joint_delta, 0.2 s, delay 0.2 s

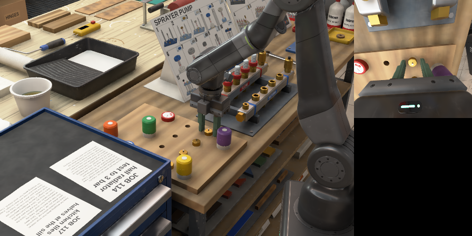R joints 19 28 103 0 49 -87, 412 -193 35, 0 0 -100, -92 38 0, 39. Torso joints 408. Base. Camera 230 1045 846, 19 -83 -53, -97 -22 0

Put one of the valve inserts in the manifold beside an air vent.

R501503500503497497475
